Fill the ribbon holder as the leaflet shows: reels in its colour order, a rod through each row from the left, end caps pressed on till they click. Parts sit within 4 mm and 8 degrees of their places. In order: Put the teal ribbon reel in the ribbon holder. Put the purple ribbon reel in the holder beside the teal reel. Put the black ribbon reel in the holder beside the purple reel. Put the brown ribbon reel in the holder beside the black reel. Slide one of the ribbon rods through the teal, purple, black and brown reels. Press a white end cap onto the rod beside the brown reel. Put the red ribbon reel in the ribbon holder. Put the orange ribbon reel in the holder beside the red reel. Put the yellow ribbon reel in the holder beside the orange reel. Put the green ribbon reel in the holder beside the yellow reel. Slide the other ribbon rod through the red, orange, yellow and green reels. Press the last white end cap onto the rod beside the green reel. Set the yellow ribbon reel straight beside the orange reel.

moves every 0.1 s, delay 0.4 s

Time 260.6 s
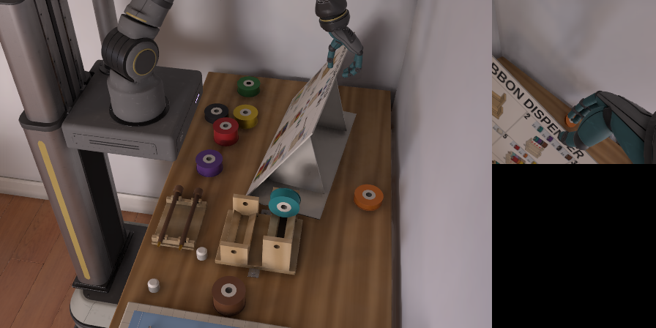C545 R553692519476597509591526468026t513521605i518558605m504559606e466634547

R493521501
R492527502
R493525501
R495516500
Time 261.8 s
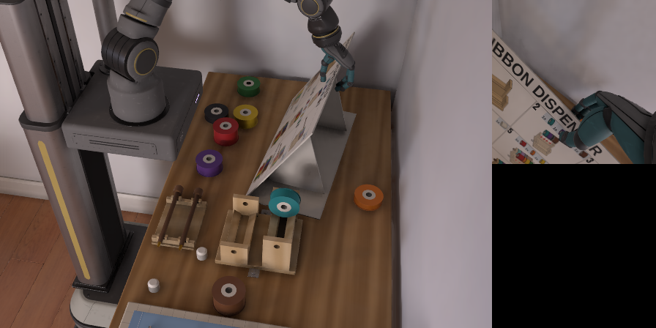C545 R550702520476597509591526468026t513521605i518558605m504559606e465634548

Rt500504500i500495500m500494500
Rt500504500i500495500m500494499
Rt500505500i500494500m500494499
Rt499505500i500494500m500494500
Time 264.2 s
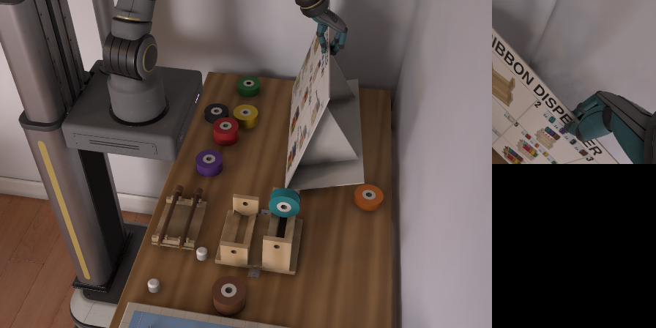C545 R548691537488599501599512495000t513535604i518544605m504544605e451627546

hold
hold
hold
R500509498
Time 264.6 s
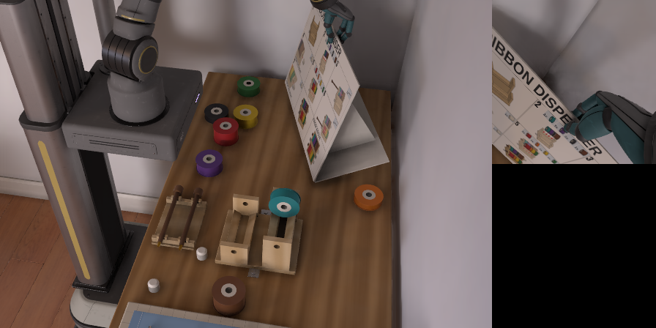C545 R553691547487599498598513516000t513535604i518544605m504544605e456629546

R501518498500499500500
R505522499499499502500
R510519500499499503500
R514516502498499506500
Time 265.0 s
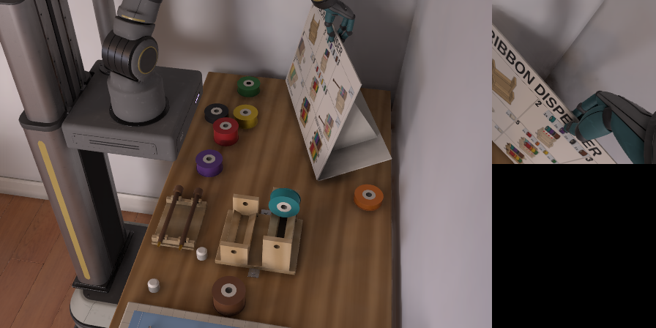C545 R553691548488599498598512518000t513535604i518544605m504544605e457629546

R517514502499500507500
R518511503499500508500
R516511502499500508500
R510509501
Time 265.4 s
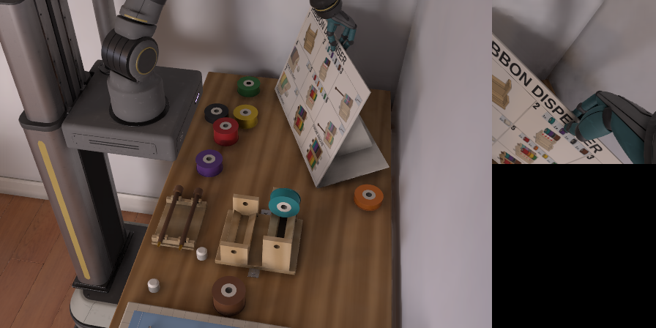C545 R556698548485599497597515519000t513535604i518544605m504545605e460631548

hold
hold
hold
R500499499
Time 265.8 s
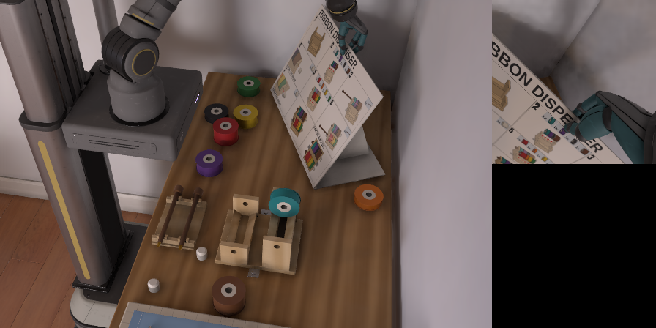C545 R562702549475597495595525519000t513535604i518544605m504545605e470639550

hold
R500499499
hold
hold
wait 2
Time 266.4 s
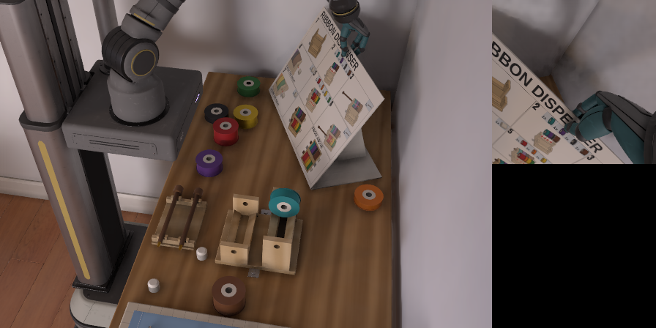C545 R562702549475597495595526519000t513535604i518544605m504545605e472640550

hold
Rt505527485i498481489m500488493
Rt501508497i499494498m500496499
Rt500499500i500501500m501500500
Rt500499500i500501500m502501500
Rt500499499i500502499m501502499
Rt500498499i500502499m500502499
Rt500494500i500506500m500506500
Rt500488501i500513500m499513500
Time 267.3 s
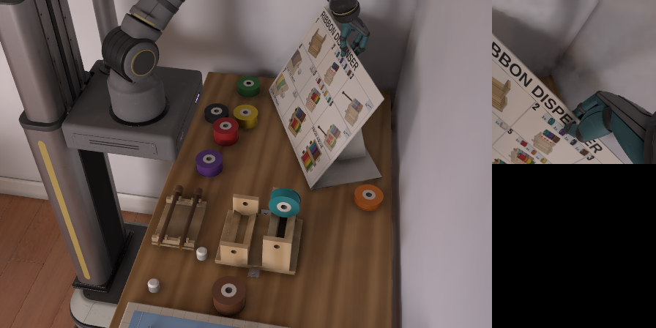C545 R562702549475597495595526519000t513533604i518546606m504546606e472640550

hold
R500500499i500507500m499506500
Ri500501500
Rm500499500
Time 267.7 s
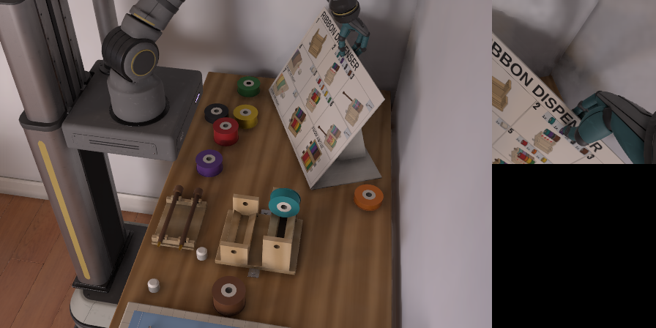C545 R562702549475597495595526519009t512529604i518550605m505551605e472640550

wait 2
R501497499
R507488501
R512476502
R515465503
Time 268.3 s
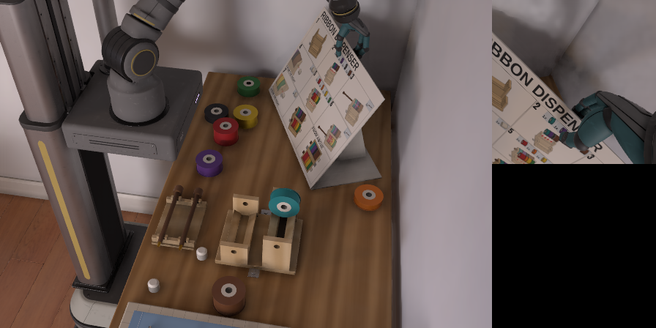C545 R562702549475597495595526519026t512521604i518558605m504559605e472640550

R513460502
R508463501
R503470499
R501483499
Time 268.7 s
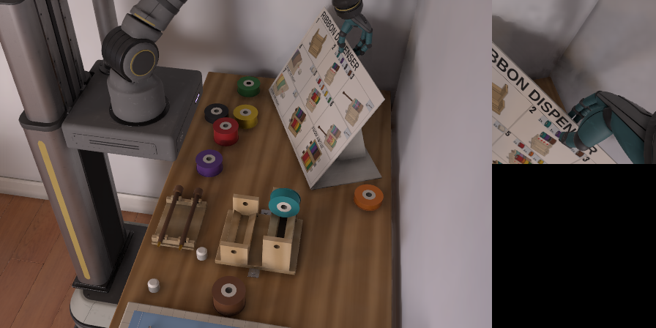C545 R565698550475597495595526519026t512520604i518558605m504559605e474641549

hold
R500499499
hold
hold
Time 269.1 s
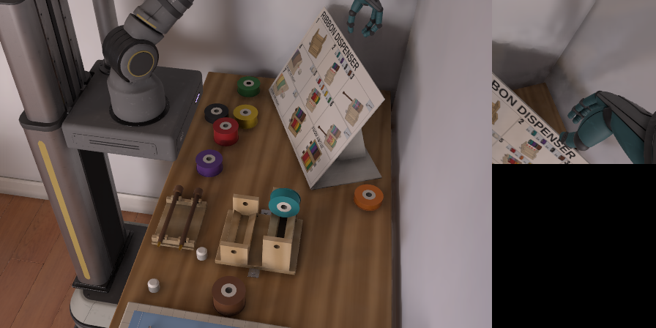C545 R568685550475597495595526519026t512520604i518558605m504559605e478643546

hold
B495495500
B487487500
B478478500
B470470500
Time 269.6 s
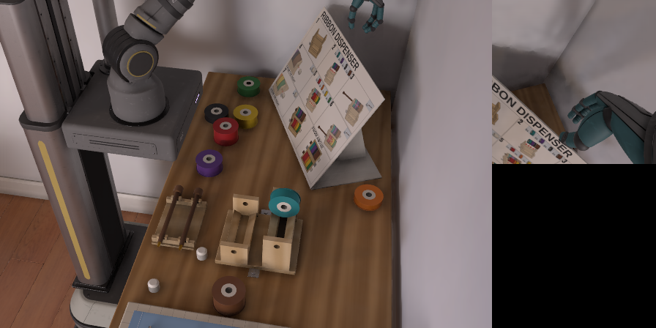C545 R568684550475597495595526519026t512520604i518558605m504559605e478643546

B463463500
B458457500
B454454500
B452452500
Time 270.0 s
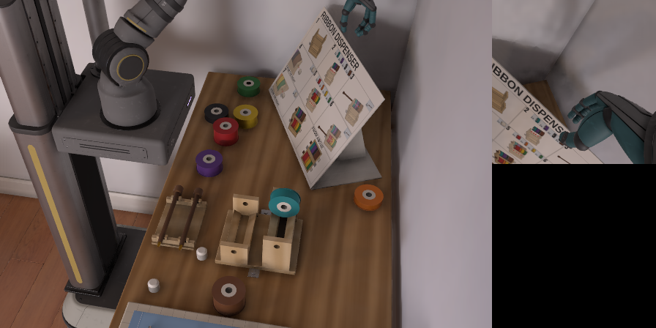C545 R561684545475597495595526519026t512520604i518558605m504559605e473643542

R499499500 B452452500
B454454501
B458458501
B463463500
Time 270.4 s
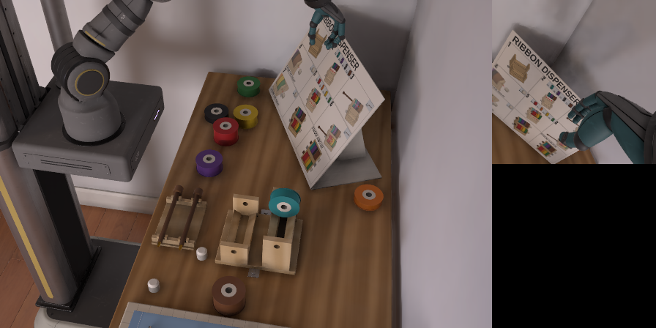C545 R540684531475597495595526519026t512520604i518558605m504559605e453643528

B470469500
B478477500
B487486500
hold
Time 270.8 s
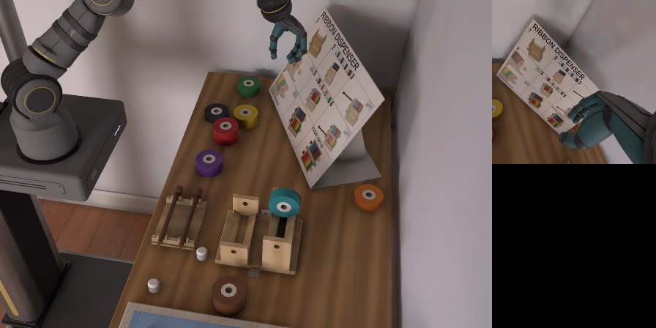C545 R518683516475597495595525519026t512520604i518558605m504559605e431643513

hold
hold
hold
hold
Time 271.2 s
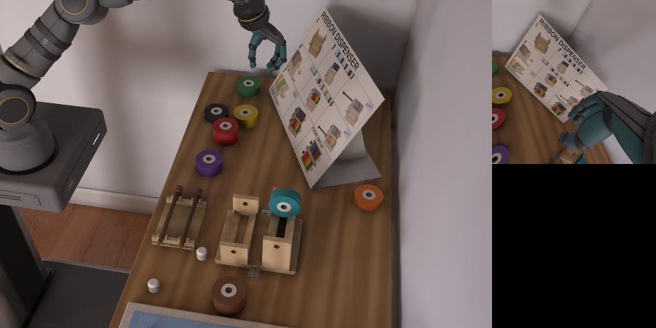C545 R508683509475597495595525519026t512520604i518558605m504559605e419643505

R492514500496499497500t500495500i500504500m500504500
R484529501491497494500t500490500i500510500m500510500
R475544503486495491500t500485500i500515500m500515500
R471551503484494490500t500483500i500517500m500517500
